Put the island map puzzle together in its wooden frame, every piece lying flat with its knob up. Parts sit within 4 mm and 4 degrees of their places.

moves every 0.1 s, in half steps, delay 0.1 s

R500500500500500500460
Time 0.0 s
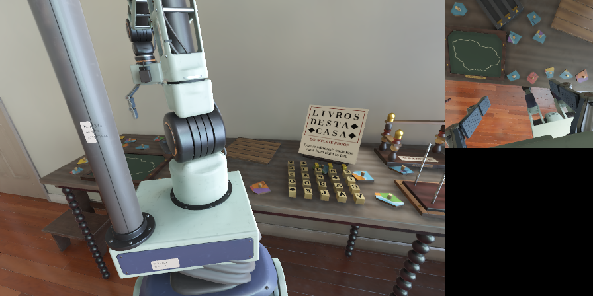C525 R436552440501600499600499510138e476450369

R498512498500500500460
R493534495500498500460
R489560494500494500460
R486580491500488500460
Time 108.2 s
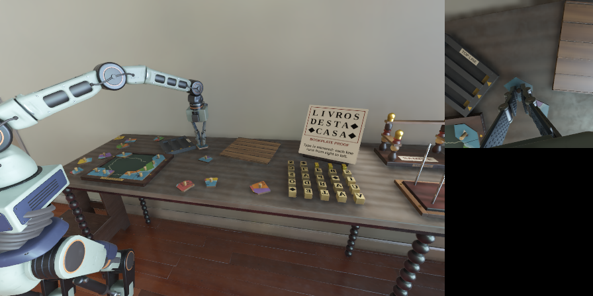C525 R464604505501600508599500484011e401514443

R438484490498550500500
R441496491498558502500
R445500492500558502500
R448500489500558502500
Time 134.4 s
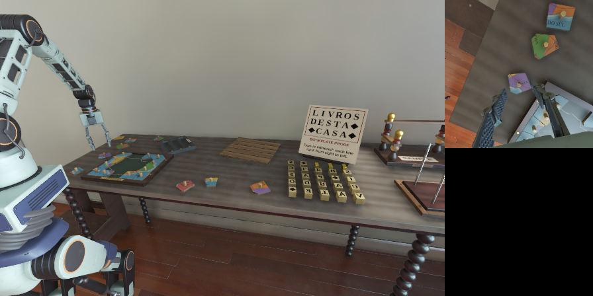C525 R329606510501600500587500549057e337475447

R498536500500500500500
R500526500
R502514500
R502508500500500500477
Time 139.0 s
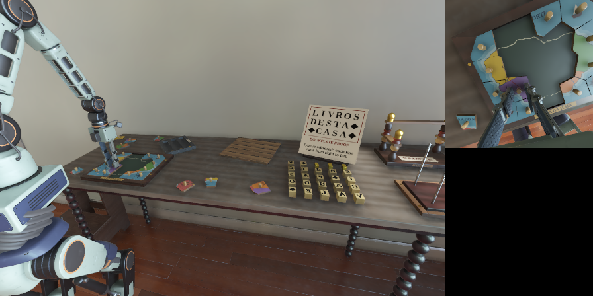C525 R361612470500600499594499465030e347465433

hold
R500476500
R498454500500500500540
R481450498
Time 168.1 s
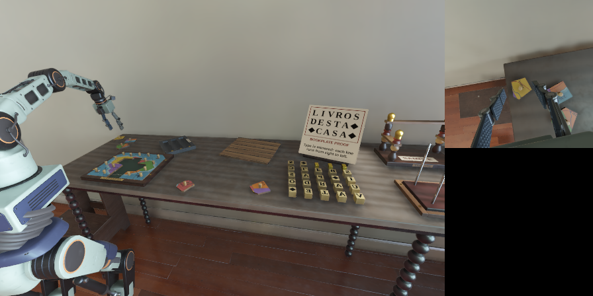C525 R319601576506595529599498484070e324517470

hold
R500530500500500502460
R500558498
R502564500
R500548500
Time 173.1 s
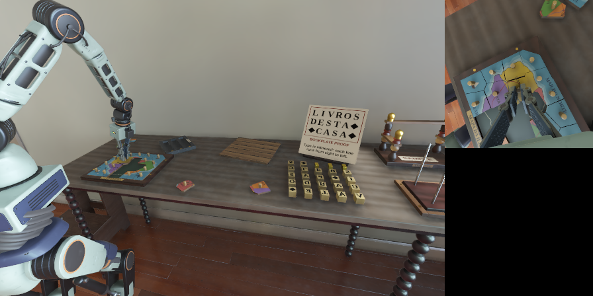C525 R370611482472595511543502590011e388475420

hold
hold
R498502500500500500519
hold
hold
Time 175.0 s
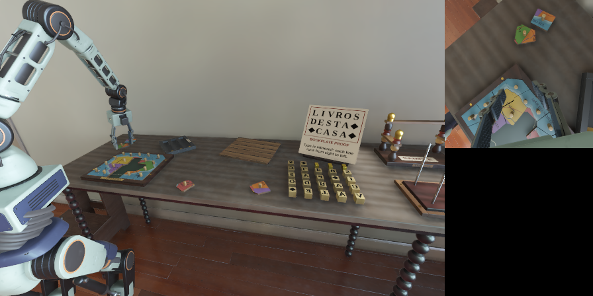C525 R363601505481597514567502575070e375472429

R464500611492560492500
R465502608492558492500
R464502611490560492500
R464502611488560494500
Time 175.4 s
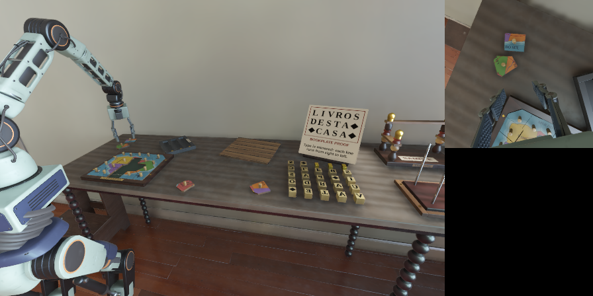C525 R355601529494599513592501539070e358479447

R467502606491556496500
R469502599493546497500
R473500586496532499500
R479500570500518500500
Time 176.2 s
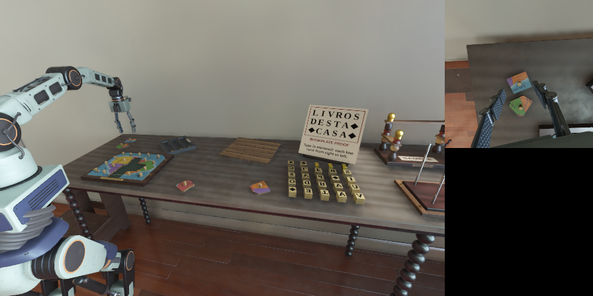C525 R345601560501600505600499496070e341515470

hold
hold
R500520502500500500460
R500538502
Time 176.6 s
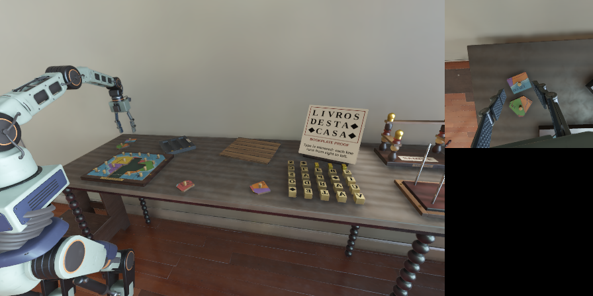C525 R345601560501600506600499496070e341514470

R500548502
R500544500
R500536500
R500528500
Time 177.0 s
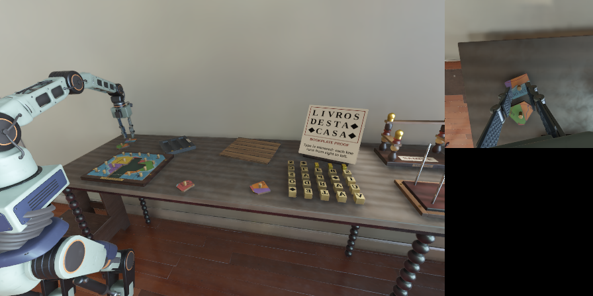C525 R345611560501600505600499496030e341519471

R500516500
R500508500500500500477
hold
hold
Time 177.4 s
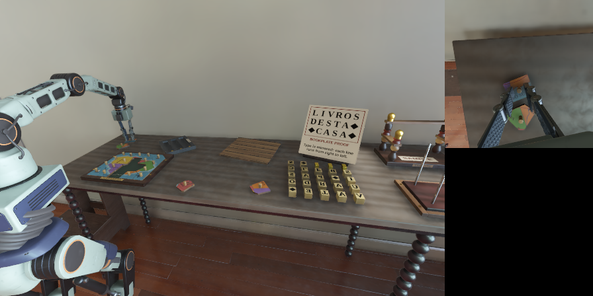C525 R345614560501600505600499496023e341521472

hold
hold
hold
R500496500
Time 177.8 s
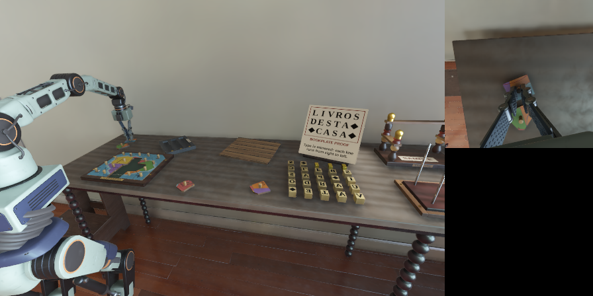C525 R345614560501600505600499496011e341522472

R500476500
R501452496
R506442480
R510448463
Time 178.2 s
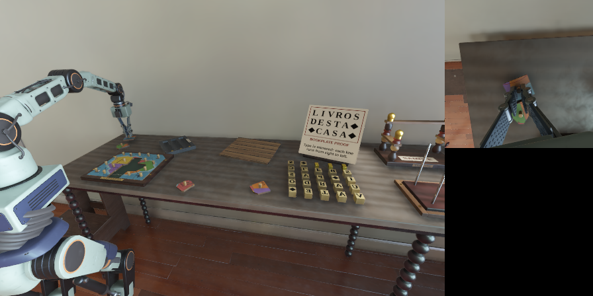C525 R345607560501600506600499496011e341518471

R517466439498502500500
R523482413498506500500
R528494397500510500500
R528498389498512500500
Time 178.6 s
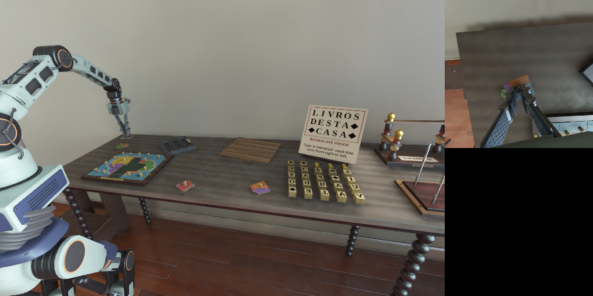C525 R349601545501600506600499493011e343497463

R529502385496512501500
R530502389496512501500
R529502387498512500500
R531500386498512500500
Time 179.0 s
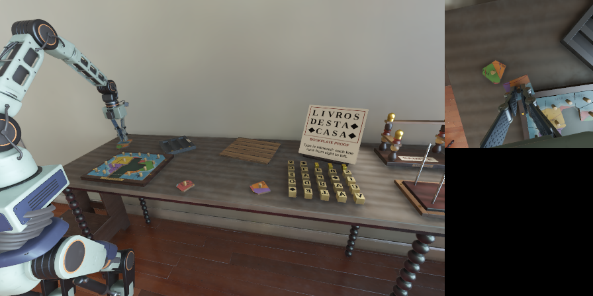C525 R356601517501600506599500483011e346475446

R531500386496512501500
R530502389496514499500
R529502387498514498500
R530500389498512500500
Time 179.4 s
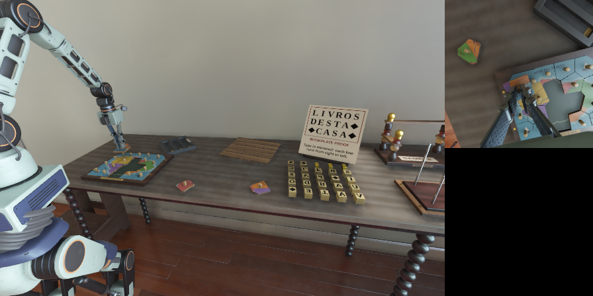C525 R362601496502600506597500474011e347467436

R530500390498512500500
R532500388498512500500
R529500393498510500500
R528502399498508500500
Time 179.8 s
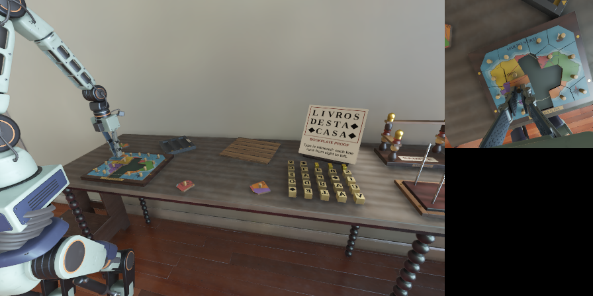C525 R369601468502600506594500465011e350458420

R524508415
R519514432498502498500
R513522456
R507528476
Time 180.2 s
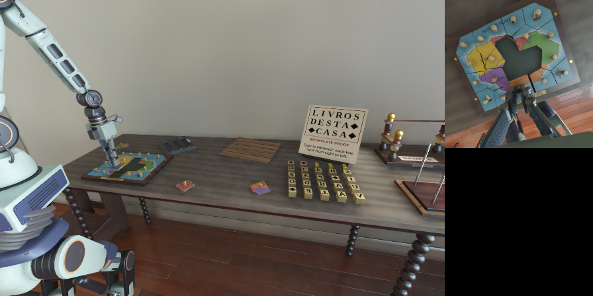C525 R373603454502600506593500463011e351456414

R502524491498500500500
R502514498
R500506500
hold
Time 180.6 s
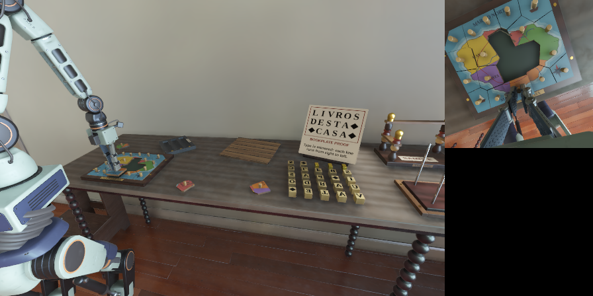C525 R374608452502600505593500463011e354458417

hold
hold
R500502502
R500508502
R500510502
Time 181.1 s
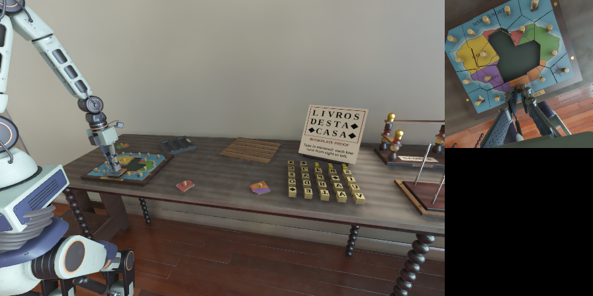C525 R373609452502600505593500463011e354458419

R500510502
R500510500
R500510498
R500510498
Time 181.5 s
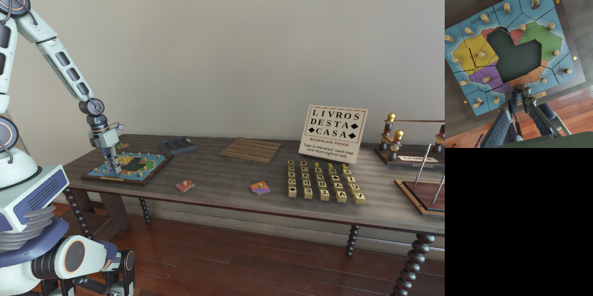C525 R374611452502600505593500463011e355459420

R500508500
R500506500
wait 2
R500500500
hold
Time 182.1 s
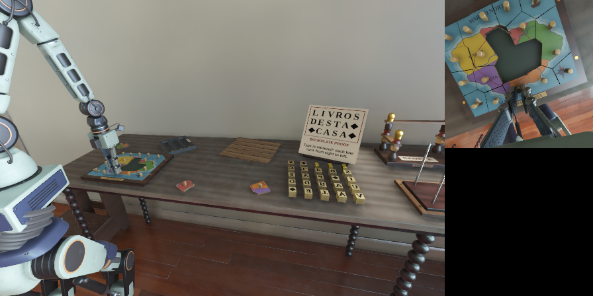C525 R373611452502600505593500463011e356460421

hold
hold
R500500500500500500519
hold
hold
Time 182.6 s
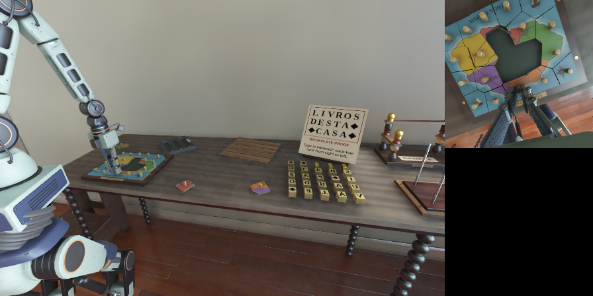C525 R373611452502600505593500463017e356460421

hold
hold
hold
R500482500
R502462500500502500540
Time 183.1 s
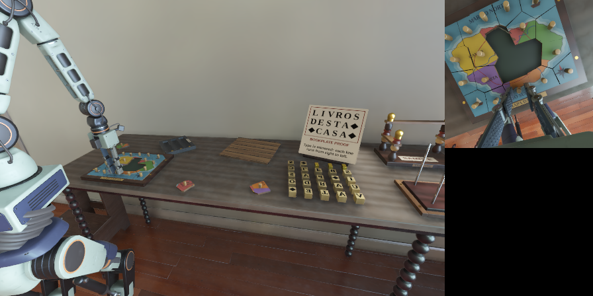C525 R373611452502600505593500463030e356460421

R514456497
R531462493
R564474485500502500500
R592486479502504500500
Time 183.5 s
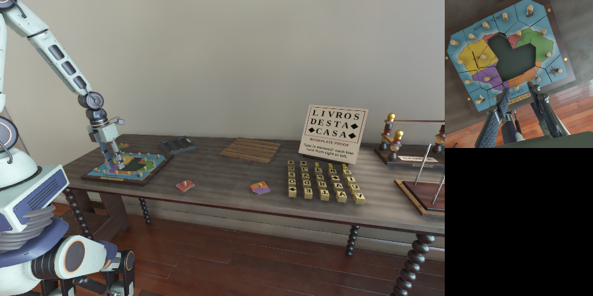C525 R377603451502600505593500462054e353456413

R607496476504506499500
R613500472503510497500
R617500471503512495500
R619500473505514495500
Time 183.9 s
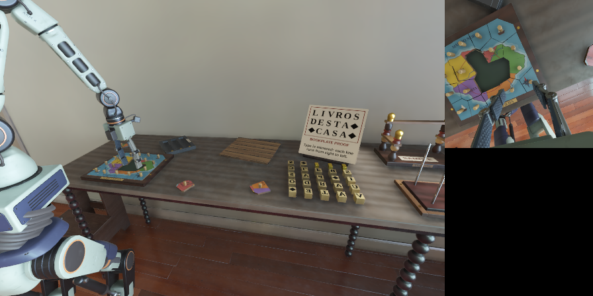C525 R398601446502600507591501458070e362457410

R617500473505516497500
R615500472505516495500
R613500474505516495500
R613500474505516495500
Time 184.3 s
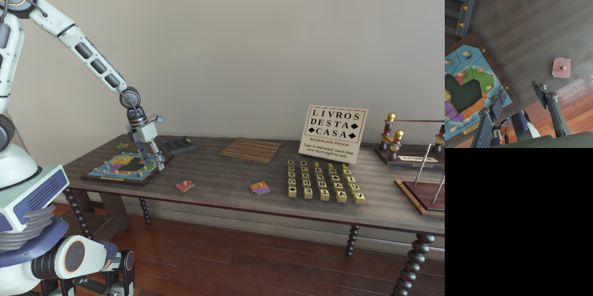C525 R424601440506599510585501448070e375461408

R615500474505516495500
R615500472505516493500
R613500474506514492500
R617498473507516494500
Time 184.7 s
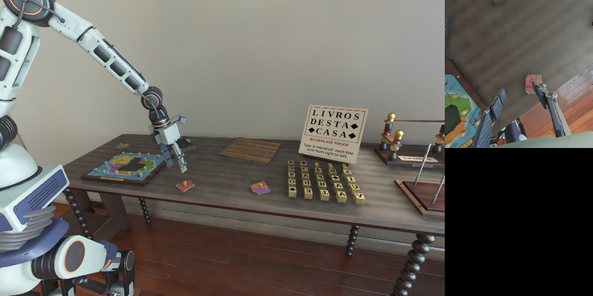C525 R449601435510599513579500438070e386467406

R615500474505516495500
R617500473505516493500
R615500474505516493500
R615498472505516493500
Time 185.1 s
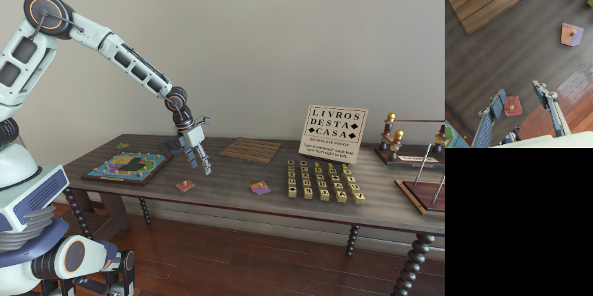C525 R474601429515598515571500430070e398476404

R617500471505516493500
R613500474505514493500
R611500475505512493500
R611500475505510495500
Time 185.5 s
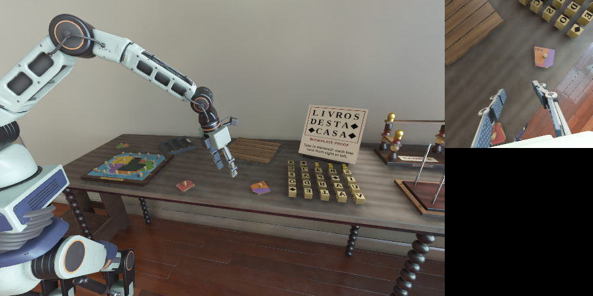C525 R499601423520597516563500422070e410489402

R601500477503508495500
R588500480
R565498487
R549498489
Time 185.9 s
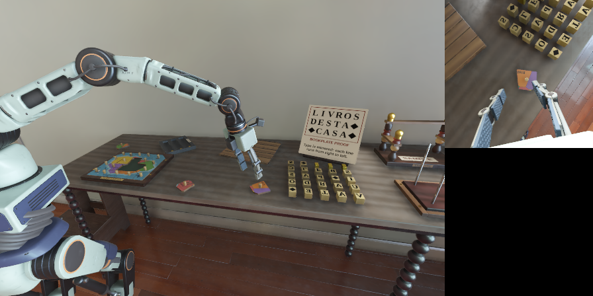C525 R520601418523596517558501419070e421508398

R527498494
hold
hold
hold
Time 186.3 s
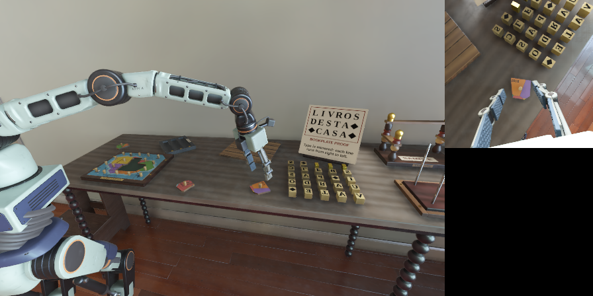C525 R527601416524596517558500419070e424518397

hold
R502530500500502500460
R502558500
R502564498
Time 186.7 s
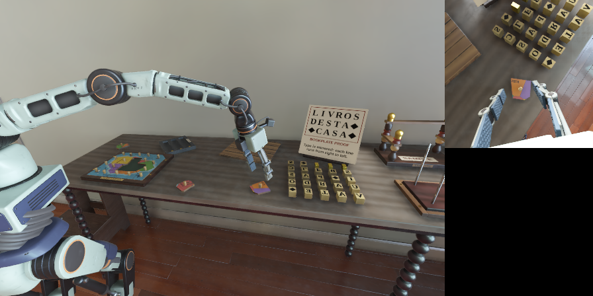C525 R527603416524596517558500418069e424519397

R500546500
R500524500
R500512500500500498474
hold
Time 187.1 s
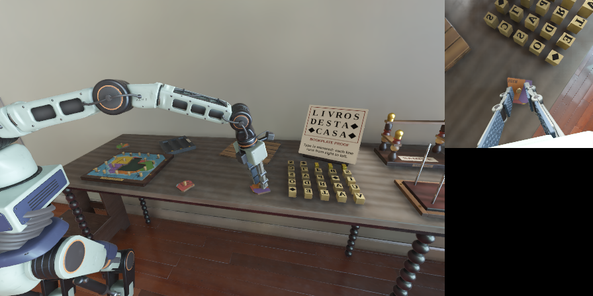C525 R527614416524596517557500418028e425524397

hold
hold
hold
hold
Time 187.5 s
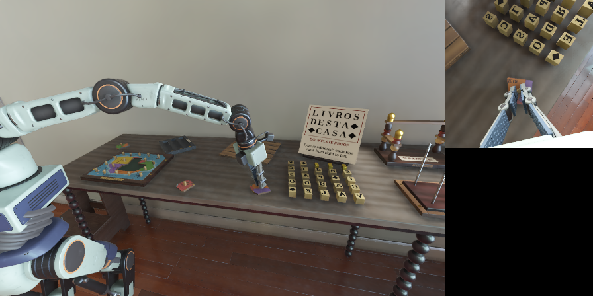C525 R527614416525595517557499418011e425524397

R500496500
R498474500
R496450501
R481440508
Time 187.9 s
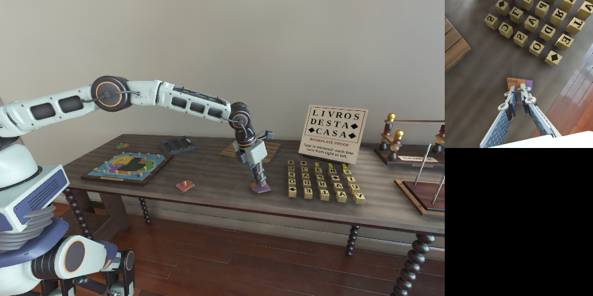C525 R527611416525595517557499418010e425522397

R460450515500504502500
R432466526500512502500
R407482534500520502500
R392496537500530500500
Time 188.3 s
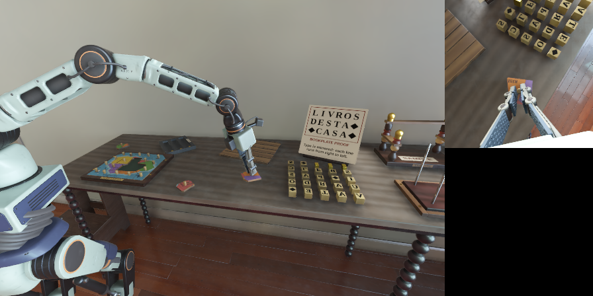C525 R516601420526595516552500415010e419504400

R388500538498540502500
R384502539499550504500
R384504541499554504500
R384504539498556502500
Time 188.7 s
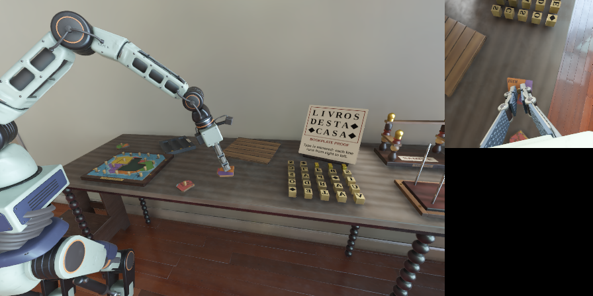C525 R492601429530595507522500403010e403484412

R386502538498556502500
R386502538500558502500
R388504538498556502500
R384504541499556504500
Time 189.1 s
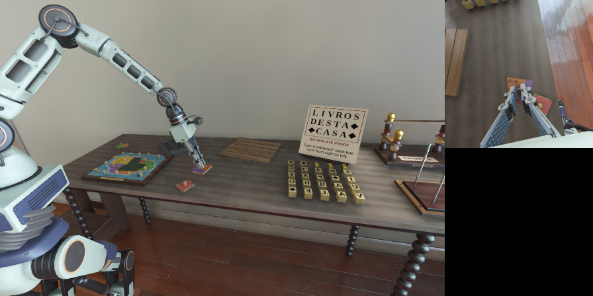C525 R464601438530595493475501403010e377477435

R386502540498556502500
R388502538498556502500
R384502539498558502500
R384502539498558502500
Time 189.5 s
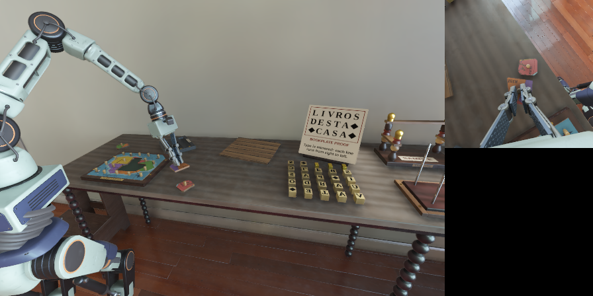C525 R442601445525595483442501419010e361478445

R386502540498556502500
R384502541498556502500
R384502541498556500500
R388502538500554500500
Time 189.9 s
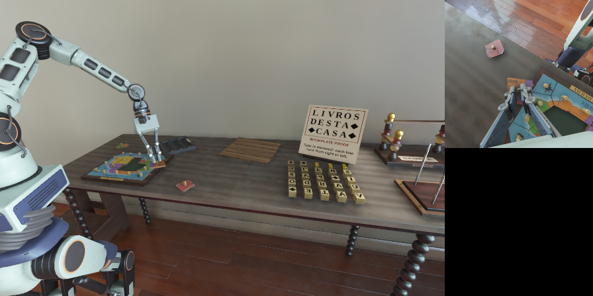C525 R417601454515595474413500450010e340482453

R388502538500550502500e428518508
R390502538500540502500
R392502539500530502500
R407504534498518502500
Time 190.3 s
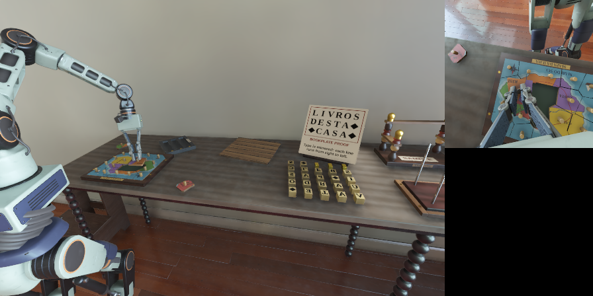C525 R393601463506595470402501481010e323486455

R422510528498510502500
R449520518500504502500
R471528509
R489524505
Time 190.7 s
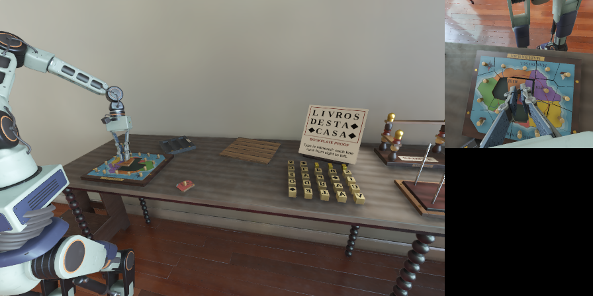C525 R378604468504595469401500488010e313487453

R498512502
R502504502
R500502500
R500502500
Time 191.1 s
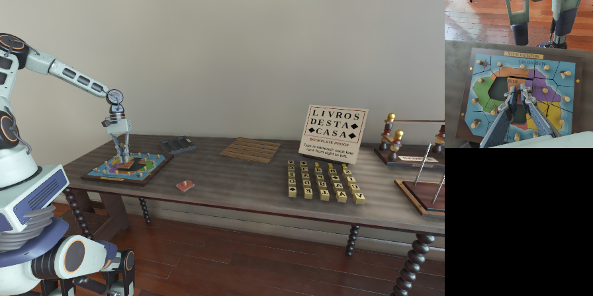C525 R378606468503595470401500488010e313489454

hold
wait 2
R500502498
R499504496
R499506494
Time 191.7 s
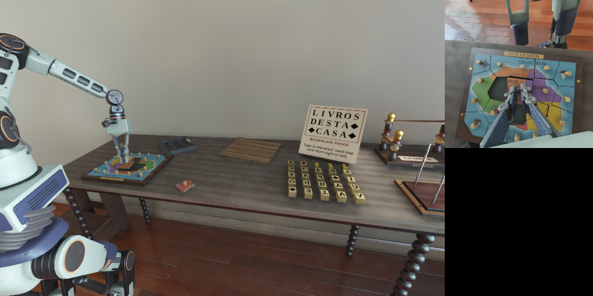C525 R378607468503595470401500488010e313489454

R499506496
R500506500
R500508500
R498510500
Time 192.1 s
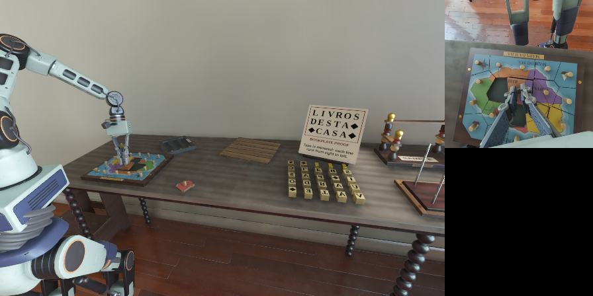C525 R378608467503595470401500488010e313489455

R498510498
R498508500
R498508500
R500506500
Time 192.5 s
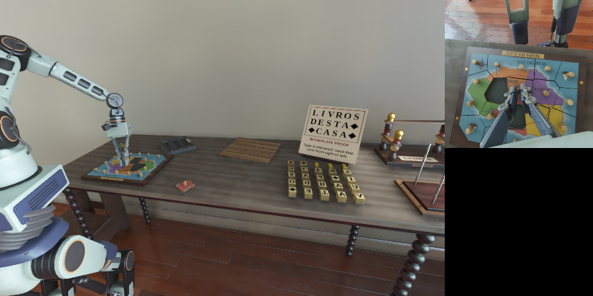C525 R377610467503595469401500488011e313490455

hold
R500502500
hold
hold
R500502500500500500519
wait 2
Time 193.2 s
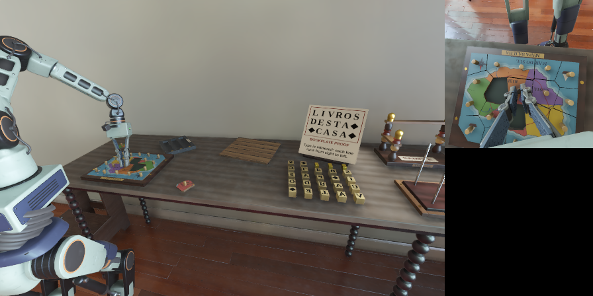C525 R377611467503595470401500488011e314491456

hold
hold
hold
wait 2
R500478500
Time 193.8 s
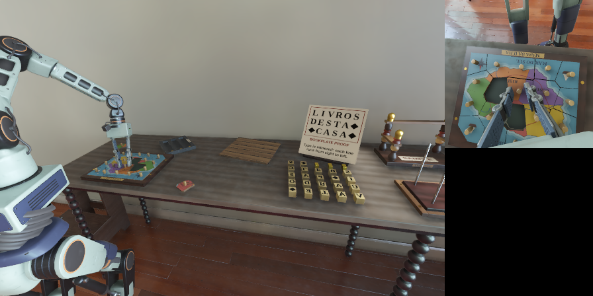C525 R377611467503595469401500488030e314491456

R498456502500500500540
R491454516500496500500
R483464533500490500500
R475478551502472500500
